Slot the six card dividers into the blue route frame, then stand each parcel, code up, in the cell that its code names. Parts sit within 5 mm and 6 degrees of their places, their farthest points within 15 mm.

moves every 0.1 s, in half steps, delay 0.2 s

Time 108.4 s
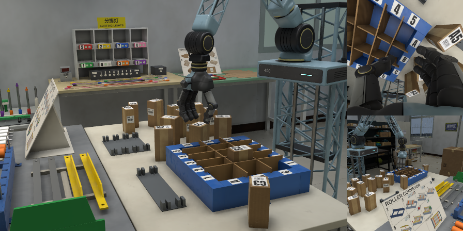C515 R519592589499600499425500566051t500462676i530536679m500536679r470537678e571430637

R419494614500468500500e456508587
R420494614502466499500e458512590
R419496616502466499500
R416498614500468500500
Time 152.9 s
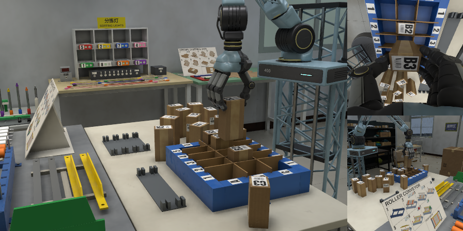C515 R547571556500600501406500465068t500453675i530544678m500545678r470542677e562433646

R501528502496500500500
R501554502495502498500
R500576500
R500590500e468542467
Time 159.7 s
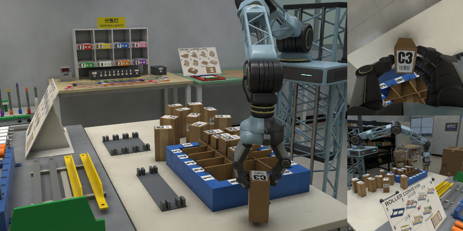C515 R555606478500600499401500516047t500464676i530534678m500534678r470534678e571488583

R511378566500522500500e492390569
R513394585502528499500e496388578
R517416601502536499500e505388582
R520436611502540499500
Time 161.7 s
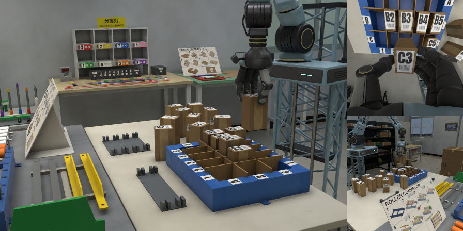C515 R570570563500600500465500594047t500464676i530534678m500534678r470534678e591417640

hold
R500498500
hold
R500510500
R500526500e487512487
R500552500501500502500e477524471
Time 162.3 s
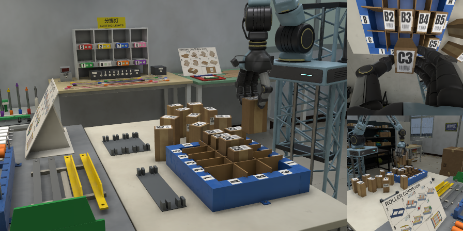C515 R570572564500600500465500594047t500464676i530534678m500534678r470534678e591418639

R500576500e471534456
R500592500e470542444
R500596500e471546438
R501592502498500501500e485544434
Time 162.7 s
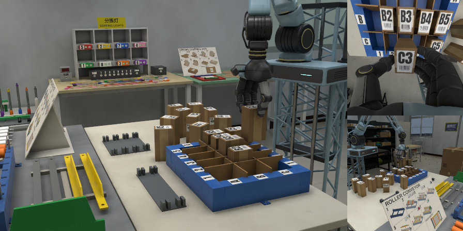C515 R570582563499600501465499594047t500464676i530534678m500534678r470534678e586422633

R501584502e498542434
R503566501e500536446
R500548500e504528458
R498532501e509518469
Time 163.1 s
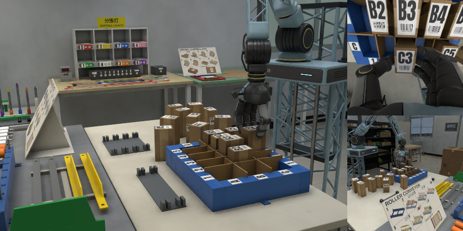C515 R570601563500600500465500594047t500464676i530534678m500534678r470534678e582432620

R501522502e513512476
R501512502
R501504502
hold
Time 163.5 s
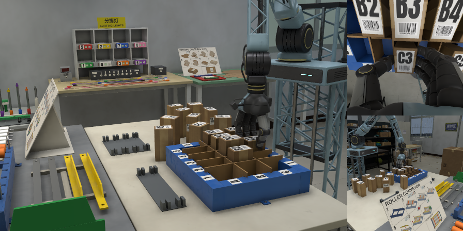C515 R570609563499600500465500594047t500464676i530534678m500534678r470534678e583437613

hold
R500500500t500506498i500496499m500496499r500497499
R500502500t500501500i500499500m500499500r500499500
Rt500499500i500501500m500501500r500501500
hold
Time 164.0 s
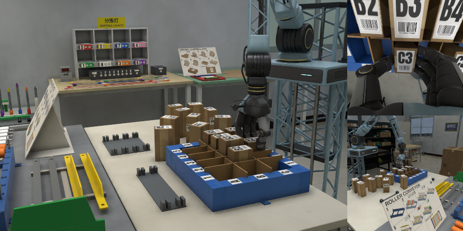C515 R570611563499600500465500594047t500464676i530534678m500534678r470534678e583437612

Rt500499500i500501500m500501500r500501500
Ri500501500m500501500r500502500
R500498500t500498500i500503500m500503500r500503500
R500486500t500498500
R498472501i500502500m500502500r500501500
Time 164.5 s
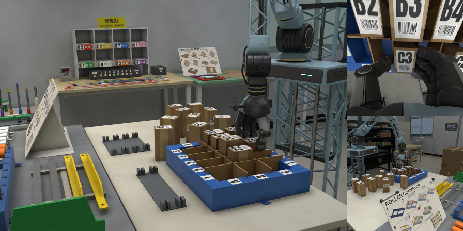C515 R570611563499600500465500594051t500461676i530535678m500535678r470536678e583437612

R499450503t500496500i500504500m500504500r500504500
R497432508500502500500t500493500i500507500m500507500r500507500
R487424527500510500500t500490500i500510500m500510500r500510500
R473430554500518500500t500489500i500511500m500511500r500511500e508450574
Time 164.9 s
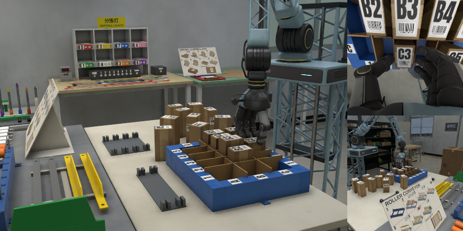C515 R569603564499600500465500594057t500459676i530539678m500539678r470539678e585434615

R454444583499526498500
R445458604499534498500
R439472615499538498500
R440482617499538498500
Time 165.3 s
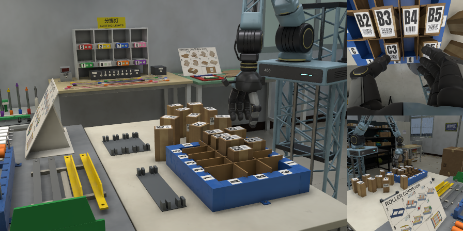C515 R563590576499600499479500598079t500448676i530550678m500550678r470550678e587423630

R437490621500538500500t500499500e490482570
R437494621500540500500e488486566
R439496620500540500500e487488563
R438498618500540500500
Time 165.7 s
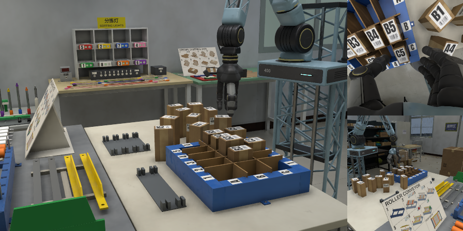C515 R552587597499600498503502600081t500447676i530551678m500551678r470551678e586417645

R436498619498538501500
R436500619498538501500
R439500620500540500500
R439500620500540500500e482502554
